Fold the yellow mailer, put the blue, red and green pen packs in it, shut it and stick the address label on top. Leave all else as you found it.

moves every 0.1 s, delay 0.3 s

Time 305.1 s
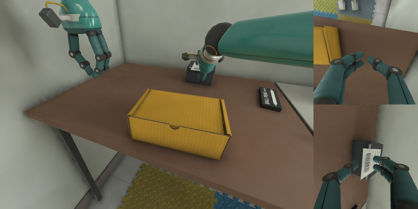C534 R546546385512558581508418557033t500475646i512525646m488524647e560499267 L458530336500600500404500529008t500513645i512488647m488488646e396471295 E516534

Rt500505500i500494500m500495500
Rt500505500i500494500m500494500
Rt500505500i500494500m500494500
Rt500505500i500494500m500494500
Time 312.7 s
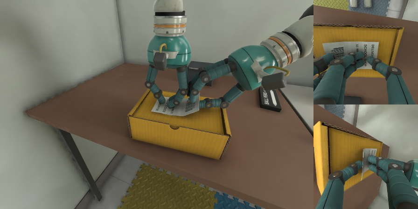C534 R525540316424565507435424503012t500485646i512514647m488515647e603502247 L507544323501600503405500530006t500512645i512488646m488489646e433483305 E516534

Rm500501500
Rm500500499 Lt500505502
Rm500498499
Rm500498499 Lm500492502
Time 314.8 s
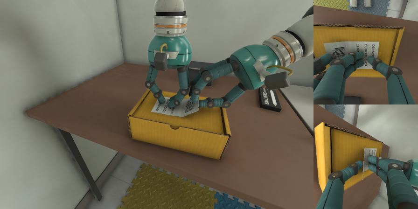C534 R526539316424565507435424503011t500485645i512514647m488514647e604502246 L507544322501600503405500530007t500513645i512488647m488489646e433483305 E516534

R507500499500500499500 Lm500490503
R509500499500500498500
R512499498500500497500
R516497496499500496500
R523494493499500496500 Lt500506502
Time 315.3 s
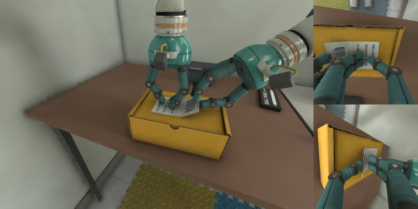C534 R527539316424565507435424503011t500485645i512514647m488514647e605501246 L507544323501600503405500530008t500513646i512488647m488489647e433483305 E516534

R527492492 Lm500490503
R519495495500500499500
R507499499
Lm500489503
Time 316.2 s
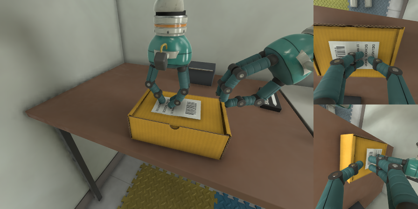C534 R539536312429570507430428503011t500485645i512514647m488514647e612497240 L507544323501600503405500530008t500513645i512488647m488488646e433483305 E516534

Li500496502
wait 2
R512498497498502491500t500491500i500508500m500508500e508484500 L500500499
R524495493496505483500t500483500i500517500m500517500e514471499 L503490498
R529492492496507479500t500476500i500524500m500524500 L515489494t500503501i500498500
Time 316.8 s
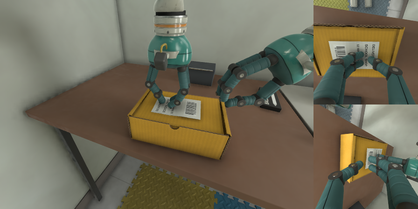C534 R539536312429570507430428503011t500485645i512514647m488514647e612497241 L507544323501600503405500530008t500513645i512488647m488488646e433483305 E516534

R529494490495506479500t500478500i500523500m500523500 L525495491t500497499i500502499m500503499
R529495490495506479500 L519509493t500495498i500503498m500508497
R528495490495506479500 L508518498i500503499m500508497
R527495491495506479500 L501515500
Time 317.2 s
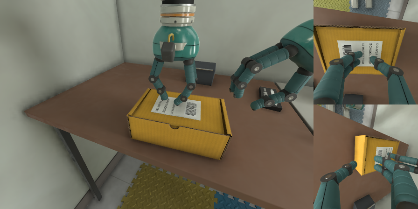C534 R549533309448585508416448512047t500467646i512531647m488531647e616487240 L511540320501600502405500530019t500518647i512485648m488479650e436481306 E516534

R527495491495506479500 L499506500m500502500
R527496491495506479500 L500497500t500499500m500502500
R526496493496506481500 L503489499499500501500
R516497496498504488500 L513489496
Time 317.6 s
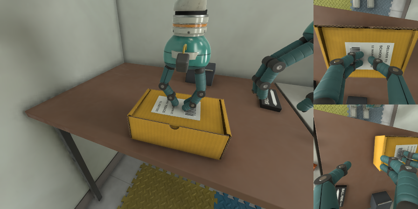C534 R562531305478597505405477523069t500457645i512542647m488542647e618477241 L515544319501600502405501530010t500514645i512488647m488486647e441484305 E516534

R506499498 L521497493
R500501499499500499500 L516510494
L507517498
R499502500 L501514500
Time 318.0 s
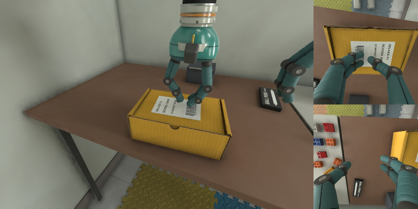C534 R572529302500600501405500531069t500456645i512542647m488542647e617471242 L519540318501600502405500530008t500513645i512488647m488488647e443482305 E516534

Lm500499500
hold
hold
Lt500501501
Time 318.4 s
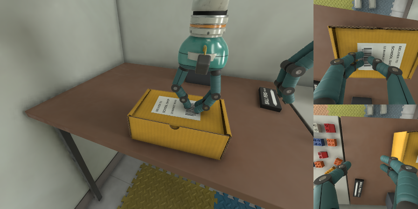C534 R571529302501600501405500531069t500456645i512542647m488543647e617471243 L522544317501600502405500530007t500513645i512488647m488489646e448484305 E516534

R500500501
Lm500498501
hold
L498495501t500511501i500491500m500489501
L495476501t500522500i500480499m500477500
L485464503t500528499i500474499m500472499
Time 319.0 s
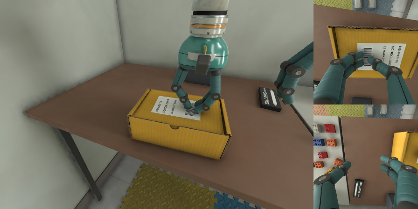C534 R571529302500600500405500531069t500456645i512542647m488543647e617471243 L522544317500600502405500530007t500512645i512488647m488489646e448484305 E516534

L468471506t500523499i500476500m500476499e468481504
L455482509m500486500
L452484510m500494500
L453488511t500502500
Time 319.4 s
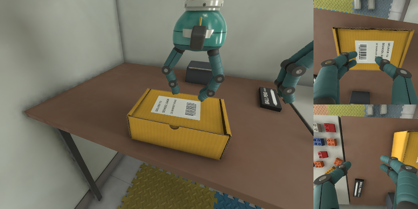C534 R571529302500600501405500531069t500456645i512542647m488543647e617471243 L517534318501600502405500530051t500535645i512468646m488466646e444480306 E516534

L453493514
L453499516
L453503518499500501500
L454505519
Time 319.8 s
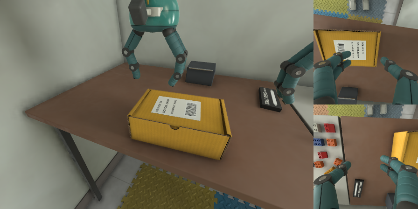C534 R571529302500600500405500531069t500456645i512542647m488543647e617471243 L497527323501600502405500530070t500544645i512457647m488457646e426475305 E516534

L454505519499500500500
L453505519
L453506519
L464504515e480494490
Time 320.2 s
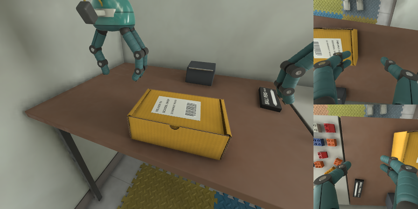C534 R571529302500600500405500531069t500456645i512542647m488543647e617471243 L476528330500600501405500530070t500544645i512457647m488457646e409474301 E516534

L483502507
L497501501500500501500
L501500500
hold
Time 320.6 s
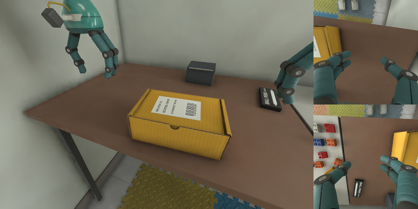C534 R571529302500600500405500531069t500456645i512542647m488543647e617471243 L459530337501600500405500530070t500544645i512457647m488457646e397472295 E516534

hold
hold
hold
hold
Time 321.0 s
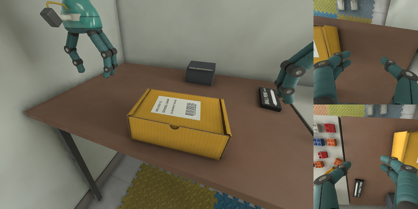C534 R571529302500600500405500531069t500456645i512542647m488543647e617471243 L459530337500600500405500530070t500544645i512457647m488457646e397471295 E516534

hold
hold
hold
hold
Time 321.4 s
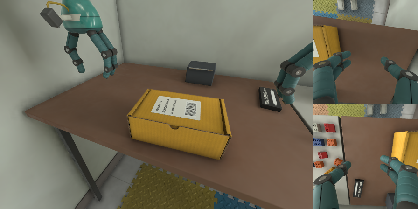C534 R571529302500600500405500531069t500456645i512542647m488543647e617471243 L459530337500600500405500530070t500544645i512457647m488457646e397471295 E516534

hold
hold
hold
hold
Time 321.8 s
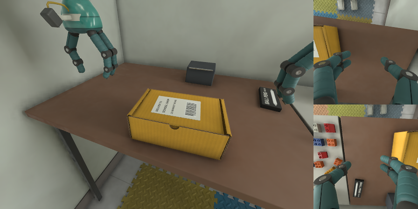C534 R571529302500600500405500531069t500456645i512542647m488543647e617471243 L459530337500600500405500530070t500544645i512457647m488457646e397471295 E516534

done
